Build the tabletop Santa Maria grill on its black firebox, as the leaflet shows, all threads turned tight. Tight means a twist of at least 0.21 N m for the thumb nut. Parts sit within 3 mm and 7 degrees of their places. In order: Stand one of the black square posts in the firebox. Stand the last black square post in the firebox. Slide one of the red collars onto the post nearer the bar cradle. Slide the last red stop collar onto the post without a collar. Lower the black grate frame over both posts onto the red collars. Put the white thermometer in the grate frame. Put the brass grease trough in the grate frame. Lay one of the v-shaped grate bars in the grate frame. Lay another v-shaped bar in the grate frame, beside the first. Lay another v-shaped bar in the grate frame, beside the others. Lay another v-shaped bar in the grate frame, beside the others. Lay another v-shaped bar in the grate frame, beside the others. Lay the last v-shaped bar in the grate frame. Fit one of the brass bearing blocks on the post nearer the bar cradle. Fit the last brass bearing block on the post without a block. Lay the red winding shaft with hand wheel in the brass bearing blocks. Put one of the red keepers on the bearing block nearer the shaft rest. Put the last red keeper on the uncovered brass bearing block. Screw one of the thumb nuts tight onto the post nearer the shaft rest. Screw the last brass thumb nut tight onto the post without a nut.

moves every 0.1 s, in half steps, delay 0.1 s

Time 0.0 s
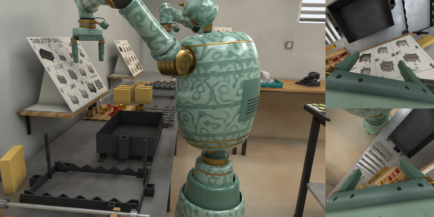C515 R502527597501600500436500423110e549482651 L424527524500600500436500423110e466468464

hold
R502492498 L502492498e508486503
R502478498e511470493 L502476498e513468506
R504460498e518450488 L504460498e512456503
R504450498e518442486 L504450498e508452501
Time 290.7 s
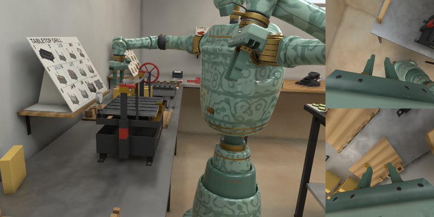C515 R435573630498600502443500418043e498509665 L542524417466593485490513599028e626505422

R468584565499510498500
R468582562500506500500
R468578559
R475562549
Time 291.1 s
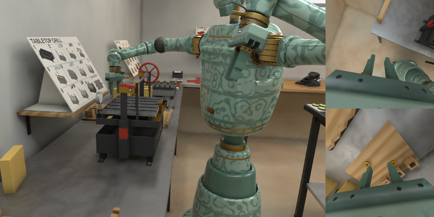C515 R428590644501600501438501422043e494514660 L542524417466593485490513599028e626505422

R485542533
R493522516500500503500
hold
hold
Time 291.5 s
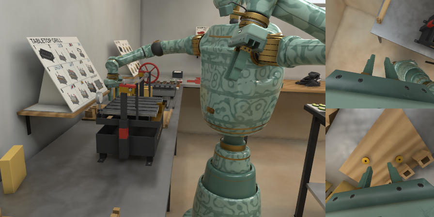C515 R425598650500600500438500422043e492517658 L542524417466593485490513599028e626505422

hold
hold
hold
B504501500
B510503500
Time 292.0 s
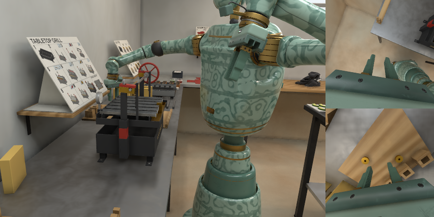C515 R425598649499600500438500422043e492517658 L542524417466593485490513599028e625505422

B516504500
B521506501
B524507501
B525507501
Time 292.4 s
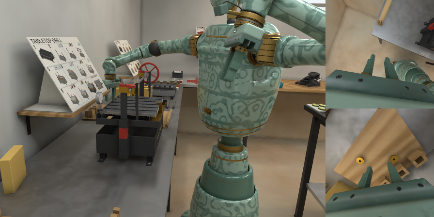C515 R419598644499600500438500422043e485517652 L536524412466593484490513599028e619505416

B523506500
B520505500
B514504500
B507502500
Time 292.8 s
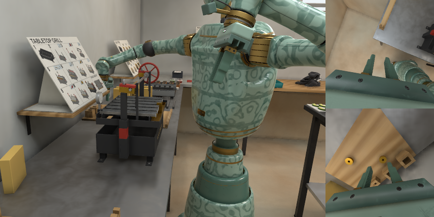C515 R412598638500600500438500422043e479517647 L529524406466593485490513599028e613505411

hold
hold
hold
hold
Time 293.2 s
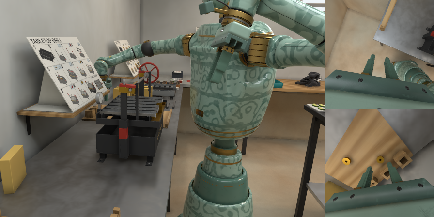C515 R411598638499600500438500422043e478517647 L529524406466593485490513599028e612505411

R500500500
hold
hold
hold
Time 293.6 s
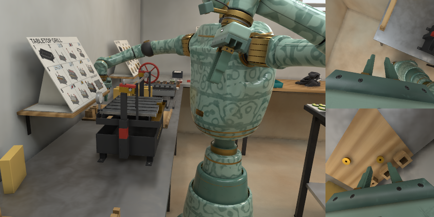C515 R411598638499600500438500422043e478517647 L529524406466593485490513599028e612505411

hold
E514500
E541498
E575496
E603495
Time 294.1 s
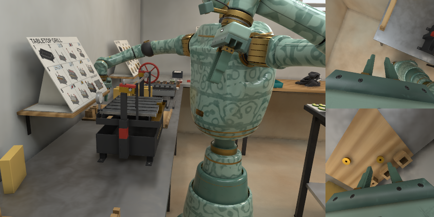C515 R411598638499600500438500422043e478517647 L529524406466593485490513599028e612505411

E616494
E610495
E584496
hold
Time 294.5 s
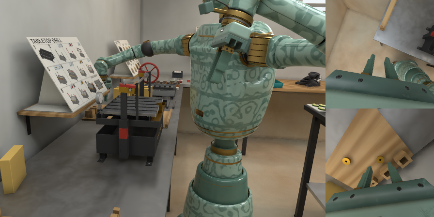C515 R411598638499600500438500422043e478517647 L529524406466593485490513599028e612505411

hold
hold
hold
hold
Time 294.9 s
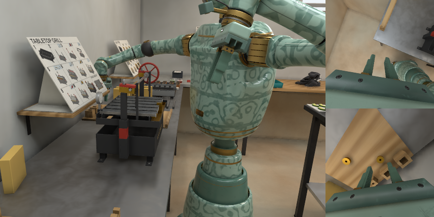C515 R411598638499600500438500422043e478517647 L529524406466593485490513599028e612505411

hold
hold
R500516500
R500532500
R500536500500502500500
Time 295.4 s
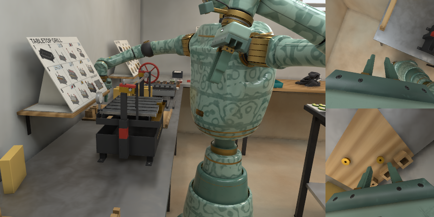C515 R411601638500600500438500422043e477519645 L529524406466593485490513599028e612505411

R500530500
R500516500
hold
R500500500500500500500
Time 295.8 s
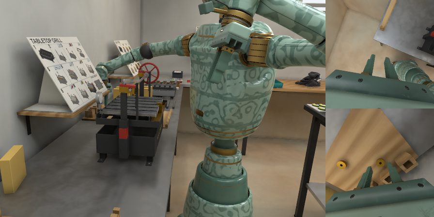C515 R411605638500600500437500422043e477520644 L529524406466593485490513599028e612505411

hold
hold
hold
R500512500
R498528500500500498500
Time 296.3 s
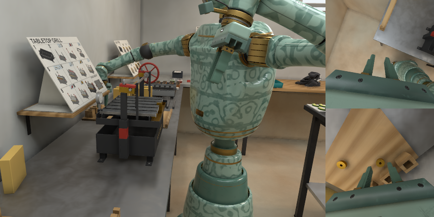C515 R411605638500600500437500422043e476521644 L529524406466593485490513599028e612505411

R496540500
R496540500
R500534502
R502526502
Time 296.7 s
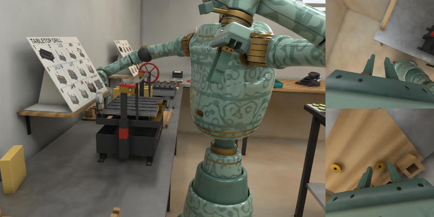C515 R410614638501600500437501422043e474526639 L528524406466593485490513599028e612505411

R500514500
hold
hold
R502498500500500500460
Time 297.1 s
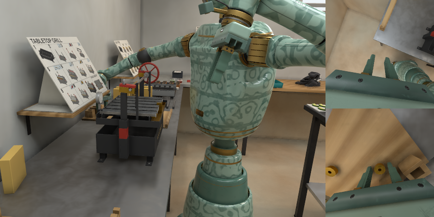C515 R410616638501600500437501422043e474527638 L528524406466593485490513599028e612505411

R502498502500500500460
R500500502500500500462
R500500500
hold
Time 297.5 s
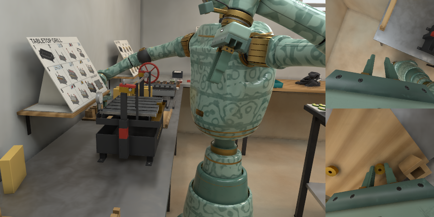C515 R410616638501600500437501422027e474527638 L529524406466593485490513599028e612505411

hold
hold
R502476500
R508448498500498500500
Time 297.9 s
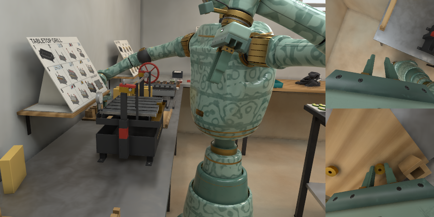C515 R411615638501600500437501422027e474526639 L528524406466593485490513599028e612505411

R524422492500492500500
R542410482500484500500
R550406471500482498500
R548408461500482498500
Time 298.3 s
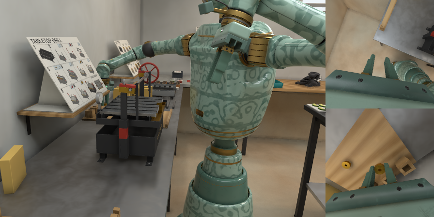C515 R418597634500600501445501417027e482516651 L529524406466593485490513599028e612505411

R543410452500482498500
R543414442498482498500
R541420432498482498500
R537424426500480498500
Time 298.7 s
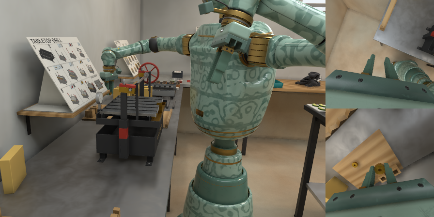C515 R426579622500600500456500410027e488511656 L529524406466593485490513599028e612505411

R533428418500480498500
R529434412500482498500
R527440408500482498500
R525442404500482498500
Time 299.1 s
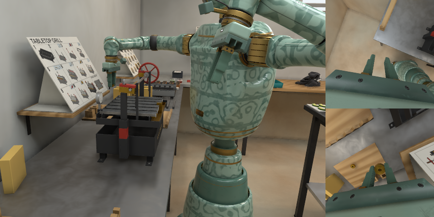C515 R433565604500600501469501405027e485508653 L529524406466593485490513599028e612505411

R525446402500480498500
R523448400498480500500e455476452
R521454398498482500500
R519456396500482500500
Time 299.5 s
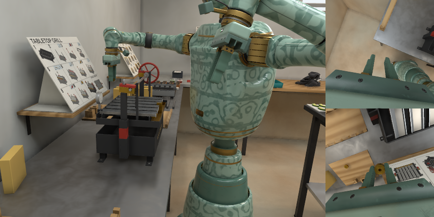C515 R437554583500600501482501402027e475504644 L529524406466593484490513599028e612505411

R519460396500482498500
R519460398498482500500
R519460396498482500500
R519464396500482500500
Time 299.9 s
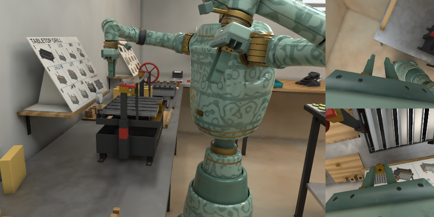C515 R441546562500600501495501400027e466499628 L528524406466593484490513599028e612505411

R519466394500480500500
R521466396498480500500
R523468396498482500500
R523470396498482502500
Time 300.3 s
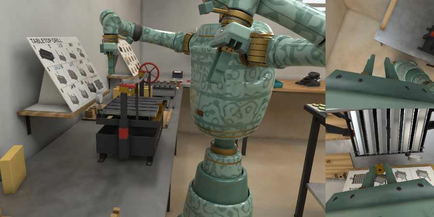C515 R445539539501600501509501400027e460494608 L528524406466593484490513599028e612505411

R525472394498482502500
R525474394498482500500
R527478394498482500500
R531482396498482500500e515488400
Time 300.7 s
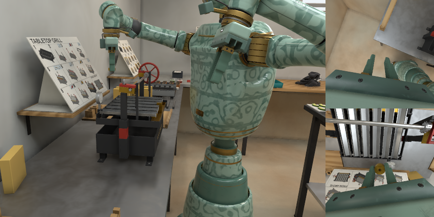C515 R450534517501600501522500403027e461489586 L528524406466593484490513599028e612505411

R533488396498482502500e521494398
R535492396498482502500e527496398
R539498402498482502500e533498404
R539502412498484502500e537502414
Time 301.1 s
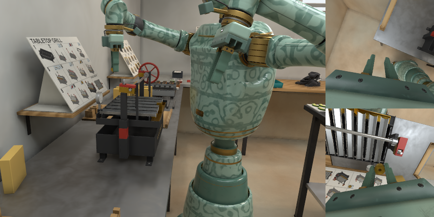C515 R457533495500600501535501406027e466488565 L529524406466593485490513599028e612505411

R531506430498486500500
R521506452498490500500
R510504478
R502500494
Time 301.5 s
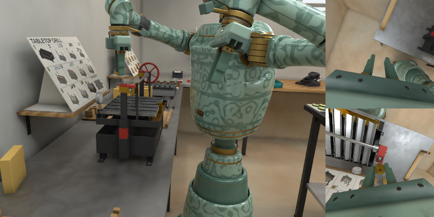C515 R462534483500600500542500409027e472488554 L529524406466593485490513599028e612505411

hold
hold
hold
R512504508
R524510512
